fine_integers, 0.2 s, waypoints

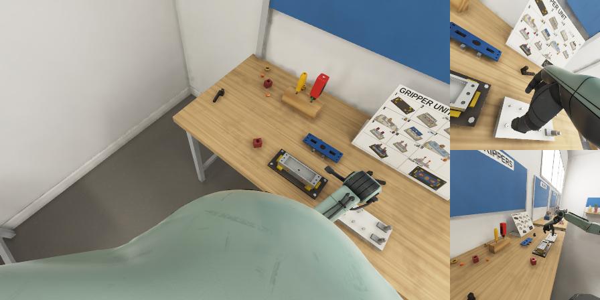R 473 -374 86, -9 -4 -100, 70 -71 -3, 49, tips 20 7 149, 20 97 145, 8 52 90, -13 48 79. Base. Camera 95 16 887, 49 12 -86, 24 -97 0
47317,-37447,8631,28970,11920,-1561,4867,1964,698,14878,1973,9703,14480,759,5247,8985,-1344,4805,7924,0,0,0

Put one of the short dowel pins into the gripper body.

46777,-38530,8430,28913,11897,-2256,3627,1964,1698,13778,2173,8903,13080,758,5245,8972,-1347,4864,7891,-5,0,-3
